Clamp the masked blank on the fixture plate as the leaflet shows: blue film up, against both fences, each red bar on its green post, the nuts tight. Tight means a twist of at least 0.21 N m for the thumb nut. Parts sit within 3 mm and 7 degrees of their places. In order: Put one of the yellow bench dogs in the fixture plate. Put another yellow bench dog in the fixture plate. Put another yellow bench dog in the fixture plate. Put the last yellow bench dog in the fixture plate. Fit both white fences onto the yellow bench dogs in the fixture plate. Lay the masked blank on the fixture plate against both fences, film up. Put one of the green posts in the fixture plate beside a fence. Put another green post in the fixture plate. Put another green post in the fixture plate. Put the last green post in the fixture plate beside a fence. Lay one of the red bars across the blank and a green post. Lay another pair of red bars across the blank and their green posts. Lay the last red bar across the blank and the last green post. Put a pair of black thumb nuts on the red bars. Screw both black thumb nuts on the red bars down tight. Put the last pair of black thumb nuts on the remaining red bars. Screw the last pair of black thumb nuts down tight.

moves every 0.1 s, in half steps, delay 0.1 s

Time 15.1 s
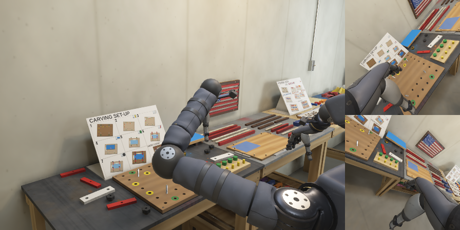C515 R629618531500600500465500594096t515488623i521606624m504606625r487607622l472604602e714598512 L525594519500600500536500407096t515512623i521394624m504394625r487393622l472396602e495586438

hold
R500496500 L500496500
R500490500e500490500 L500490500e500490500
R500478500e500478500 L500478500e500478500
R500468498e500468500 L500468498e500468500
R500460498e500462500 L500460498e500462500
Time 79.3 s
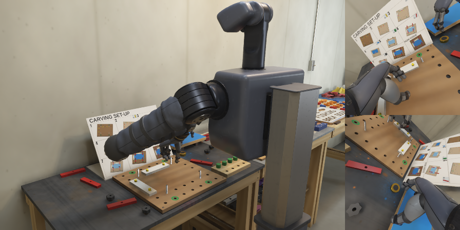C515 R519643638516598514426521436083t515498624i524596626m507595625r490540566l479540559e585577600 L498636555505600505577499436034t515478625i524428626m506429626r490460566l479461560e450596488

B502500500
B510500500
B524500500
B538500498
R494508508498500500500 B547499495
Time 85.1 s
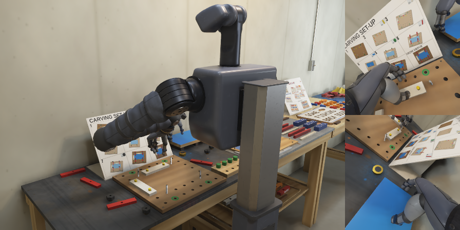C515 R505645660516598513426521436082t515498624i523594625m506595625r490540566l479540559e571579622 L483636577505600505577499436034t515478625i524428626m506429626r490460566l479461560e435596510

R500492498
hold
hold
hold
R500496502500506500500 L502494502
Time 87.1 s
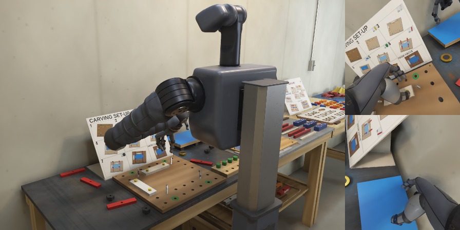C515 R510640674521598497403521516083t515498624i524596625m507595625r490540566l479540559e585576626 L492636584505600505577499436034t515478625i524428626m506429626r490460566l479461560e443599520

R511502521500536500500
R511500521500536500500
R509500522500536500500
R509502522500536500500
R509504522502536500500
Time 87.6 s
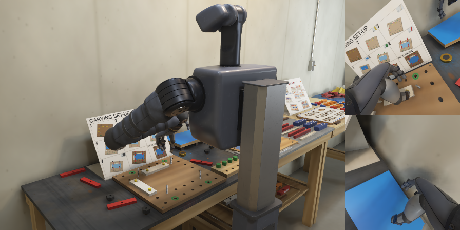C515 R513640679518598489415521547083t515498624i524596625m507595625r490540566l479540559e587575626 L492636584505600505577499436034t515478625i524428626m506429626r490460566l479461560e443599520

R509504522502536500500
R509506516500532500500
R507508512500526500500e498494502
R502510506500520500500
R500506502500514500500
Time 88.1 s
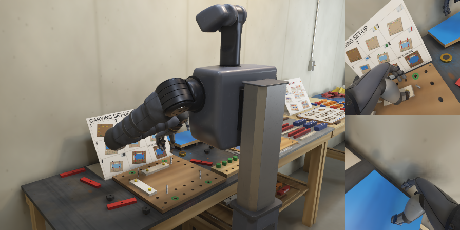C515 R515642684514598485432521570083t515498624i524596625m507595625r490540566l479540559e587575626 L492636584505600505577499436034t515478625i524428626m506429626r490460566l479461560e443599520

R500504500500508500500
hold
hold
R500512498
R500524498
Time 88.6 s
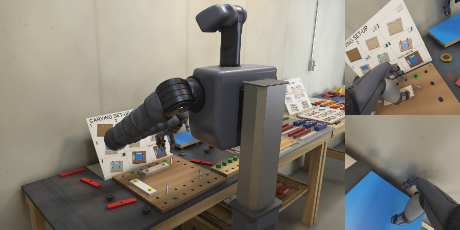C515 R515643684513598484436521574083t515498624i524596625m507595625r490540566l479540559e586575626 L492636584505600505577499436034t515478625i524428626m506429626r490460566l479461560e443599520

R500526500
R500522500
R502516498
R504510494
R509504490
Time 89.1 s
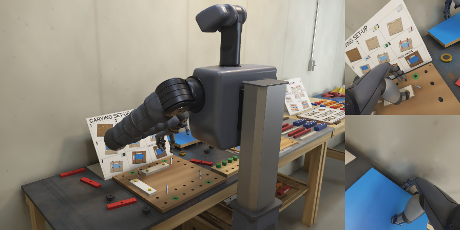C515 R515649683513598484436521574083t515498624i524596625m507595625r490540566l479540559e585578625 L492636584505600505577499436034t515478625i524428626m506429626r490460566l479461560e443599520

R515502483
R519500479
R521500475
R523500475i500498500m500498500
R521500475
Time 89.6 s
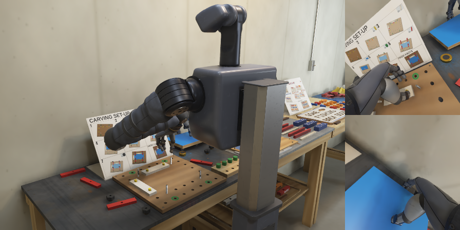C515 R519649679513598484436521574084t515498624i524597625m507597625r490540566l479540559e593578625 L492636584505600505577499436034t515478625i524428626m506429626r490460566l479461560e443599520

R519500477m499498500
R515500481
R509496490
R502492496
R498484502i500498500
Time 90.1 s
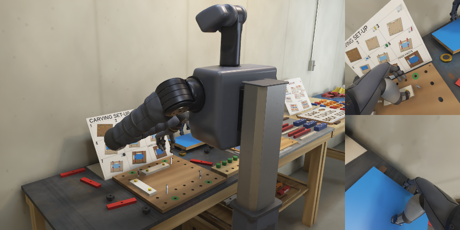C515 R523649674513598484436521574083t515498624i524596625m506596625r490540566l479540559e600578625 L492636584505600505577499436034t515478625i524428626m506429626r490460566l479461560e443599520

R496478504
R498474502i500499500
R498476502i500501500m501500500
R498484502m501501500
R500492500
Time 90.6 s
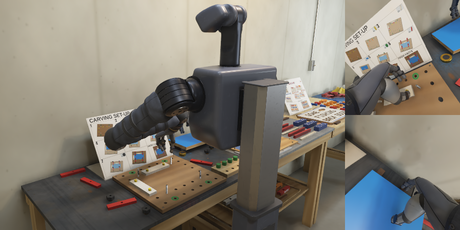C515 R523643675513598484436521574082t515498624i524595625m506595625r490540566l479540559e601576625 L492636584505600505577499436034t515478625i524428626m506429626r490460566l479461560e443599520

Re502492502
hold
hold
hold
R508494504502502502500 L505494514
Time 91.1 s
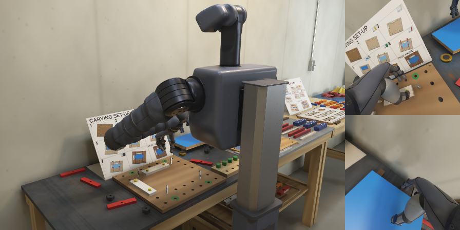C515 R523643675513598484436521574082t515498624i524595625m507596625r490540566l479540559e601575626 L492636584505600505577499436034t515478625i524428626m506429626r490460566l479461560e443599520

R518490509 L510488530e512490529
R535490514502502504500 L519490549e520488543
R545494520504502506500 L523494567
R557498525504504508500 L530496583
R565498527505504510500 L533498592
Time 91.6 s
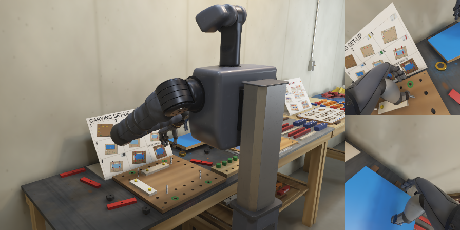C515 R529641678510599486437517575082t515498624i524595625m507596625r490540566l479540559e607574625 L496634595505600504577499436034t515478625i524428626m506429626r490460566l479461560e448597529

R572498530507504510500 L533500594
R574500530507506510500 L533502596e557480559
R572502528507506510500 L535510596e559472559
R565506527505504510500 L533518590e557462557
R555510525504504508500 L526530575e547458550
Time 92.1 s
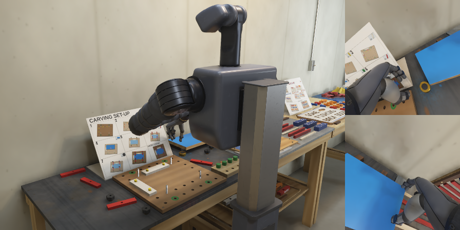C515 R548641686501600492439507579082t515498624i524595625m507596625r490540566l479540559e622573621 L505635621505600504577498436034t515478625i524428626m506429626r490460566l479461560e464593546

R545514520504504506500 L517540557e542474534
R529518511504502504500 L508540534e531496514
R512518503502502504500 L503534512
R502512500 L500520502
L500508500
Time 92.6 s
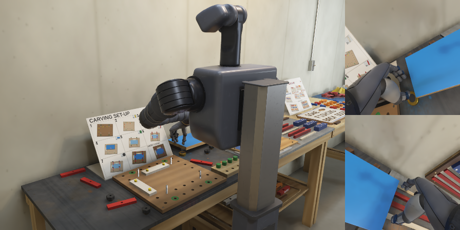C515 R558646691495600495441501581082t515498624i524595625m507596625r490540566l479540559e628574618 L509645634505600504577499436034t515478625i524428626m506429626r490460566l479461560e474588553

R500500500
hold
hold
hold
R500510500 L500512498
R498520500 L500522498
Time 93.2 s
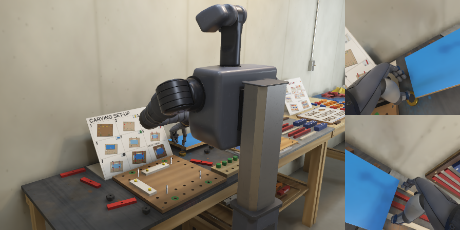C515 R558646691495600495441501581082t515498624i524595625m507596625r490540566l479540559e628574618 L509646634505600505577499436034t515478625i524428626m506429626r490460566l479461560e474588553

R498526498 L500526500
R496524496 L502522502
R496518494 L504518504
R492512492 L508512508
R490504491 L510504509
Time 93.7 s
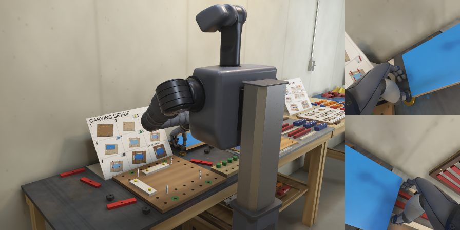C515 R557652690495600495441501581082t515498624i524595625m507596625r490540566l479540559e626576618 L510652634505600504577499436034t515478625i524428626m506429626r490460566l479461560e477591553

R487500489 L512500509
R487500489 L512498509
R485500489 L514498509t502500500
Rt505499500 Lt503500500i501500500
Rt507498500i503499501 Lt505500500
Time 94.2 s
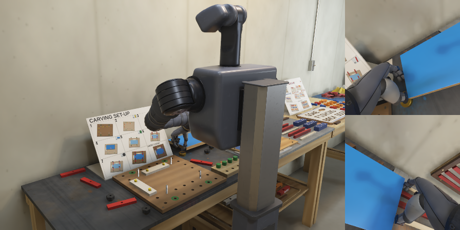C515 R556652689495600496442501581081t510500624i521596625m507596625r490540566l479540559e626577618 L511653636505600504577499437034t512478624i522429625m506429626r490460566l479461560e480591554

Rt508497500
Rt509497500i504498501 L512498505t506499500i502499500
Rt510496500 Lt507499500
R488494493t511496500i505498500 L512492505i503499500
R488488493t511496500i505497500 L512484505t508499500
R488478491t512496500i505497500e504486504 L512474507
R487472489t513496500i506498501 L512468505t508500500i503499500
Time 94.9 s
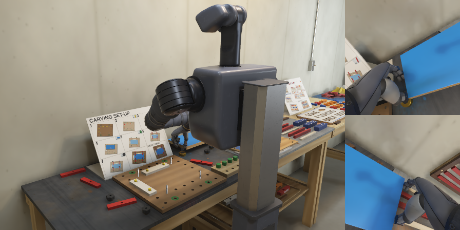C515 R556651689495600495442501581082t511499624i521596625m507596625r490540566l479540559e626576618 L511651636504600504577499437034t513478624i523429625m506429626r490460566l479461560e480591554

R485474489 L512468503t509500500
R483480489t513496500i506498501 L512474505e498484506
R485488489t513496500i506497500 L512482507
Rt514496500 Lt509499500i503499500
Ri506498500
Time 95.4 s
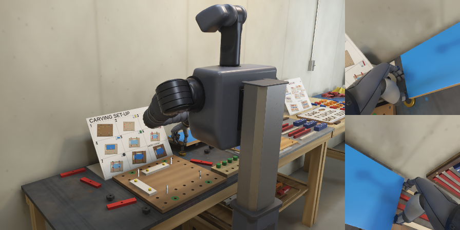C515 R557646689496600496442501581082t513498625i523595625m507596625r490540566l479540559e628573618 L511647636504600504577499437034t513478624i523429625m506429626r490460566l479461560e478588555

Lt510499500
Rt508498500i503498500m500499500 B499500500
Rt503504500i501496500m500497500r500500499l500500499 Lt510499501 B491500500
Rt502508501i500495501m500495500r500500497l500500497 Lt510499501 B477500500
Rl501500497 B463500500
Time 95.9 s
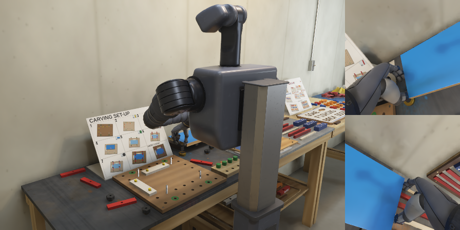C515 R557647688496600495442502581079t511501625i522596625m507594625r490540565l479540559e629573617 L512648635505600503577498437034t515478624i524429625m506429626r490460566l479461560e479588554

Rt505502500i503495501m500499500r500500497 Lt509499500i502499501 B452500501
Rt506498500i503496501m500502500r500500497l501501498 B446500501
Rt507496500i503497501r500501498l500501498 B447500501
Rm500502500l500500499 Li501499500 B455500500
Rt507496500r500501501l500499501 B467500500
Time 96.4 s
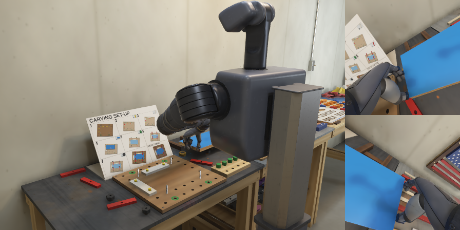C515 R573645664495600496442500581075t508504625i520597625m507593625r490540561l479541555e642573596 L528646611504600504577499436034t516478625i524429626m506429626r490460566l479461560e493588533

Rt507496500i504498500m500501500l500499502 B482500500
Rm500501500r500500502 Lt508498499
Rt507496500r500500502l500500502
Rm500501500
Rt507495500r500500501
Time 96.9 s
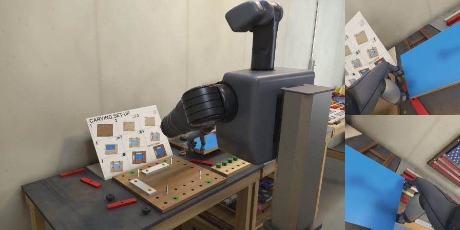C515 R576646660496600495442501581077t508504624i520596625m506594625r490541563l478539557e648573589 L531647607505600504577499436034t516478624i524429626m506429626r490460566l479461560e498588525

Rr500500501l501500501 Lt507498500
hold
hold
Li501499500
hold
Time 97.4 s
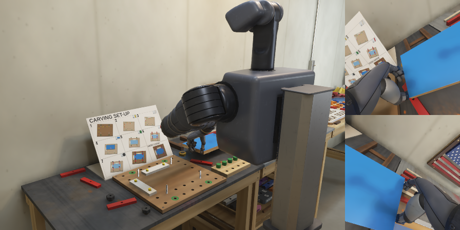C515 R576646659495600495442501581077t508503624i520596625m506595625r490541564l479539558e648573589 L531647606505600504577499436034t515478624i524429626m506429626r490460566l479461560e498588525

Li501499500
R487490489 L510486503i501499500
R487482489r500500501 L510476503i501499499
R481474483 L504468498
R474472469 L495466484t507498500
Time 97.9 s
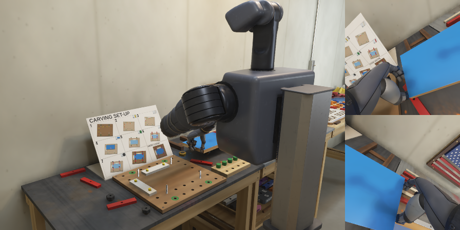C515 R576644659495600495442501582077t508503624i520596625m506595625r490541565l479539558e648573589 L531644606505600504577499436034t515478624i523429625m506429626r490460566l479461560e498587525

R463476450 L484472467
R454484432 L475480449
R446492419 L467488436e432506463
R439494411 L460492426i502500501e428506456
R435496405 L456494422502502500500e427508450
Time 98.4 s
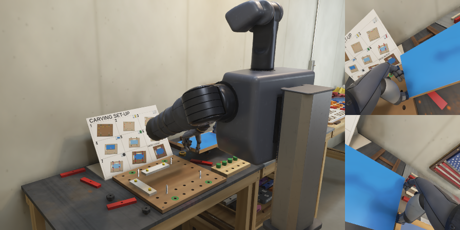C515 R568640645496600496442501582077t508503624i520596625m506595625r490541565l479539558e651571588 L523641592505600504577499436034t515477624i523428625m506429626r490460566l479461560e484589519

R437498401500498504500 L456494420e431508443
R437498401 L456494420e435504439
R437496403 L456494420t507499500e439500437
R437498401 L456494420e441498435
R437498401 L456496420e442496431
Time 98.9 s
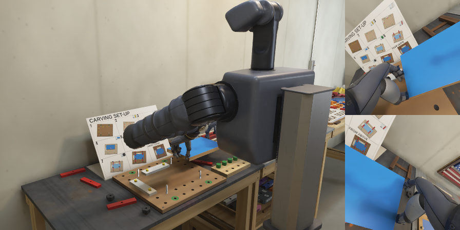C515 R554640623495600497442500582077t508503624i520596625m506595625r490541565l479539558e649575588 L509640569504600504577500436034t515478624i524428626m506429626r490460566l479461560e465590502

R437498401 L456496420e446492427
R437496401 L456494420502502500500e450488420
R439498401 L456496420e454484416
R439502401 L458500420i502500500e457482412
R443506407 L460504426e466482414
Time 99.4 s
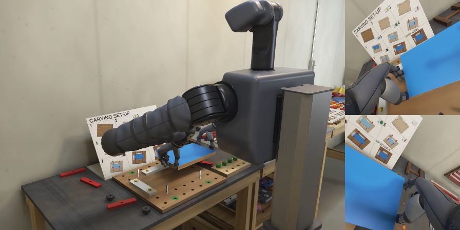C515 R540641599495600497442500582077t508503624i520596625m506595625r490541565l479539558e639583589 L495641546503600505577500436034t515478624i524429626m506429626r490460566l479461560e450588480

R448510415 L465508434e474484417
R454518426 L471516447e480484431
R465526440 L480524461
R476526459500498504500 L491524478
R485524475 L502520494
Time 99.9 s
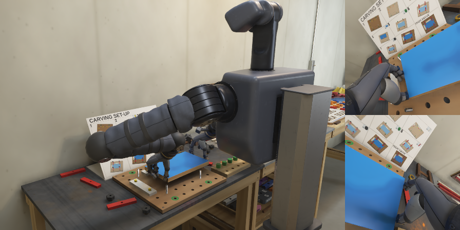C515 R530645584495600497442500582077t508503624i520596625m506595625r490541565l479539558e626593587 L486646531504600504577500436034t515478624i524429625m506429626r490460566l479461560e444584459

R489518485 L506512504
L508504508
R491500488
hold
hold
R493498488498498502500 L508496508
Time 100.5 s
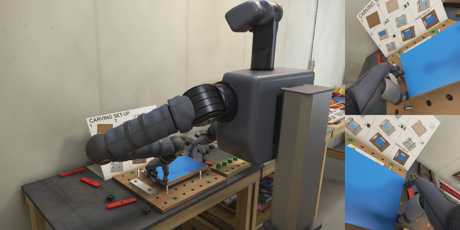C515 R529649582494600497443499582078t507503624i520596625m506595625r490541565l479539558e624596586 L485650529503600504577500436034t515478624i524429625m506429626r490460566l479461560e444585457

R497506486498500502500 L510504509504504500500
R499514484 L510512509504506500500
R495514486 L509512510i502501500
R491510490 L507508510
R490506491 L507504512502502498500
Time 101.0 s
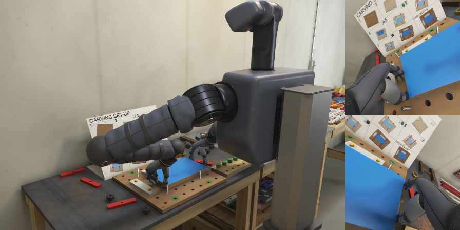C515 R530652582494600497443499582078t508503624i520596625m506595625r490541565l479539558e625597585 L485653529503600505576501435034t515478624i524429625m506429626r490460566l479461560e445586456

R490504491 L507502512t506498499
R490502491
R491500490 L509496510i502499500
R500500498498496500500 L504498508502500496500t506497500
R506500504496494500500e510486507 L502496504500498496500
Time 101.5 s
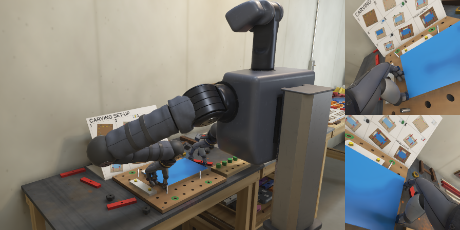C515 R530653582494600497443499582078t508502624i520595625m506595625r490541565l479539558e625597585 L484654530503600505576501435034t516478624i524430625m506429626r490460566l479461560e445586457

R508500506 L498496500500498496500i501498500
R508498506i502500500 L494494496500498498500t504498500
R506498504500500498500 L494484496
R500498500 L496474496t501499500i499500500
R494500496500500500500t500499500m500501500r500499501l500500501 L496458498500502500500t497501500e490476499
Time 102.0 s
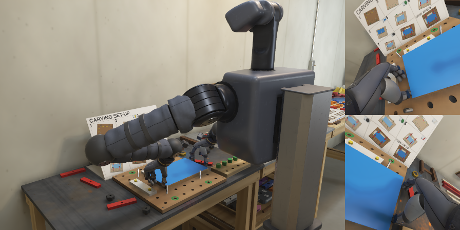C515 R531653584495600495442501581081t515499624i524595625m506595625r490541565l479539558e627595586 L483652529505600505577499436033t520476624i525428625m506429626r490460566l479461560e444585455

R488500491 L494444498500506500500t496502500i499501500e486464495
R481500485t501499500 L477436487498510502500t496502500
R477500479t502499500 L457434474498514502500t498503500i500499500m500498500
R477500477 L436446459498516502500i500498500
R479498479t503499500 L423464448498518502500t499502500
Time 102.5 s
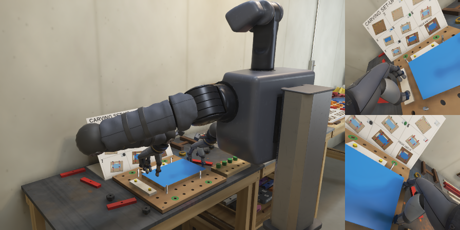C515 R527653580495600495442501581082t513498624i523595625m506595625r490540566l479539559e623597585 L476636525504600503571499430035t516478624i524428625m506428626r490460566l479461560e440574448

R483500483 L421480442498518502500
R490500491 L421488440500516502500
R496500496 L421494440500516502500
Rt502500500 L423498438498518502500
L423500438498518502500
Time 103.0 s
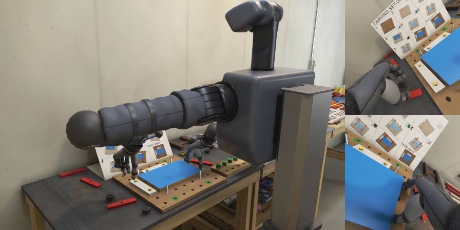C515 R524653578495600495441501581083t515498624i523595625m506595625r490540566l479539559e619599584 L455632509502600501559500419038t515480624i524427625m506427626r490460566l479461560e446556417

L423500438500518502500
L431500445500516502500
L442504453500514502500
Ri501501501 L456508466498510502500
L469510478498506502500
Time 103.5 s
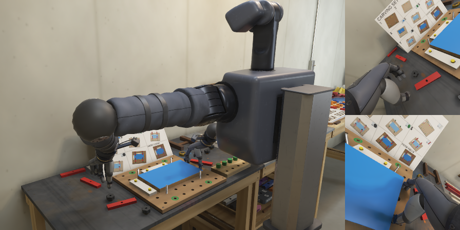C515 R524653577495600495441501581082t515498624i524595625m506595625r490540566l479539559e619599584 L436632494501600500546500411038t515480624i524427625m506427626r490460566l479461560e455546403

L483508489500504502500
hold
hold
Ri500500499
R498500498t501500501
R494500496i500499499
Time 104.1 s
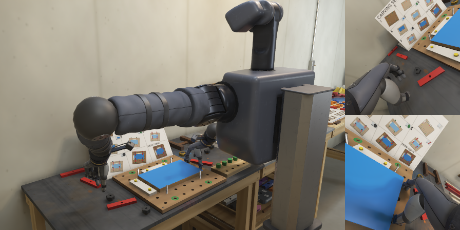C515 R524653578495600495441501581083t515498624i524596626m506595625r490540566l479539559e619599584 L433634492500600500544500410038t515480624i524427625m506427626r490460566l479461560e456545402

R490500493
R488498493500498500500
R488500493
hold
R498500498
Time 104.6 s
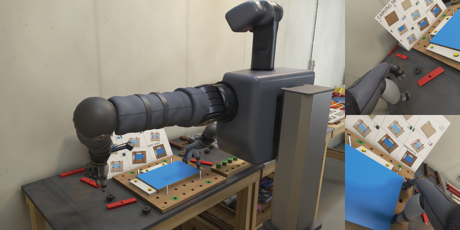C515 R522653576495600495441501581083t515498625i524595625m506595625r490540566l479539559e617600584 L433634492500600500544500410038t515480624i524427625m506427626r490460566l479461560e456545402

Rt501501499
hold
hold
R502498502
R506492504
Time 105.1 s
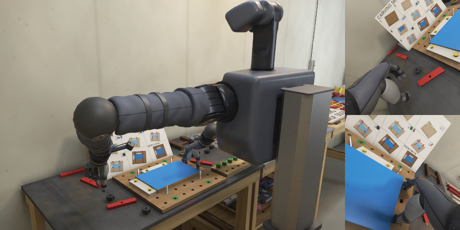C515 R522653576495600495441501581082t515499624i524595625m506595625r490540566l479539559e616600584 L433634492500600500544500410038t515480624i524427625m506427626r490460566l479461560e456545402

R504478504
R506466504500498500500t499499500e503480514
R522462509500494500500
R545464518502488498500t499506500i500494500m500496500
R570478528502482498500t500514500i500486500m500488500
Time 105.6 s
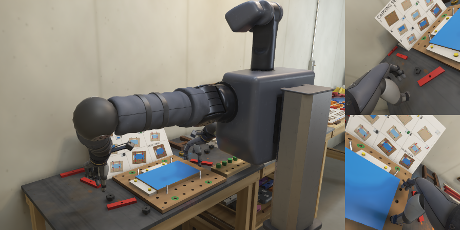C515 R524647577495600495439500579082t515498624i524595625m506595625r490540566l479539559e619596587 L433634492500600500544500410038t515480624i524427625m506427626r490460566l479461560e456545402

R588490538502480498500t500513500i500486500m500488500
R598498541502478498500t500512500i500487500m500488500e612438496
R598500541502478498500t500511500i500488500m500488500
R596502541502478498500t500510500i500494500m500488500
R596502537502476498500t500508500i500496500m500495500
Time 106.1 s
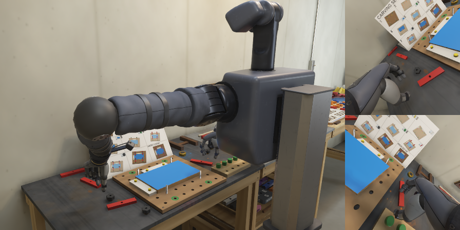C515 R548644587497600497425500566047t515516624i524575625m506579625r490540566l479539559e646581587 L433634492500600500544500410038t515480624i524427625m506427626r490460566l479461560e456545402

R596502539502476498500t500502500i500497500m500496500
R596500539502478498500t500502500
R586504536502480500500t500502500i499499500m500497500r500500499
R572508530502484500500t500502500m500499500r500501500
R549512522502488500500t500504499i500498500m500497499r500500499
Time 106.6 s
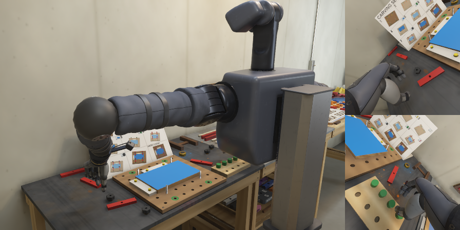C515 R573645598499600499413500549033t515523624i524570625m506570625r490540566l479539559e668565577 L433634492500600500544500410038t515480624i524427625m506427626r490460566l479461560e456545402

R529516513500490498500t499500500i501500500m500501500r500500501
R512514505t500499500m500501500
R504508502500498500500i500501500
hold
Rr500500499
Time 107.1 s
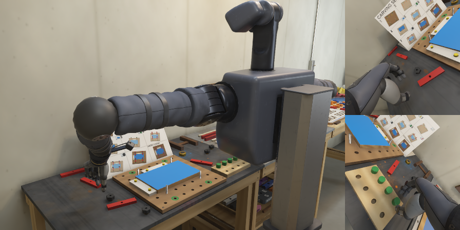C515 R581648601500600500409500542032t515524624i524570625m506570625r490540567l479539559e671561574 L433634492500600500544500410038t515480624i524427625m506427626r490460566l479461560e456545402

hold
R500500500
hold
R500508500
R500518498
R500524498
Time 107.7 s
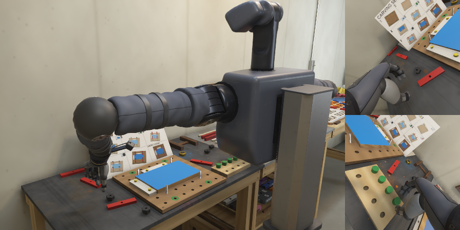C515 R581649601500600500409500542032t515523624i524570625m506570625r490540566l479539559e671562575 L433634492500600500544500410038t515480624i524427625m506427626r490460566l479461560e456545402

R500524500t500503500i500497500m500496500
R500516500t500511500i500489500m500488500
R500510500t500511500i500489500
Rt500501500i499500500m500499500
Rt501504498i499500499m500500498r500500499l500500499
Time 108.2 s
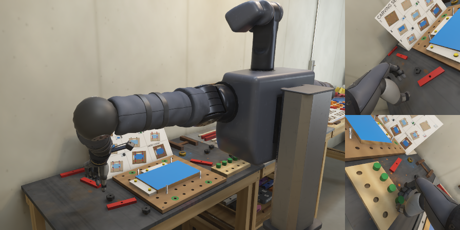C515 R581653601499600500409500542018t515529625i524562626m507562626r490540566l479539559e670564575 L433634492500600500544500410038t515480624i524427625m506427626r490460566l479461560e456545402

Rt501509497i499498499m500498498r500500497l500500497
Rt501510497i500496499m500496498
Ri500495499m499495499r500500497l501500497
Rr500500497
Rt500509498i499495499r500500497l501501498
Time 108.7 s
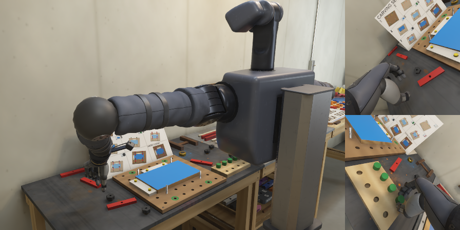C515 R581654601500600500409500542017t515531623i524564625m506563625r490540562l479540556e670564575 L433634492500600500544500410038t515480624i524427625m506427626r490460566l479461560e456545402

R500494500i499495498r500500497l500500498
R500486500
R500478500i499494498m500495498r500501497l500500498
R500474500
R492472500
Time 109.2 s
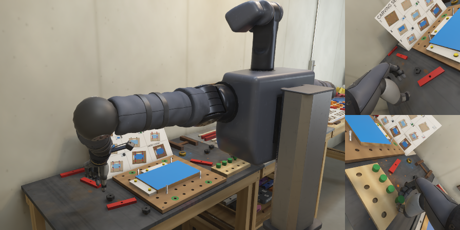C515 R581650601500600500409500542017t515531624i524563625m506562625r491540558l479540553e671563575 L433634492500600500544500410038t515480624i524427625m506427626r490460566l479461560e456545402

R480472501t501510497i499495499r499501499l500501499
R454480498
R430490498e456524536
R410496499t500510498r500501499l500501499e436536545
R398498499 L498500500e502506496
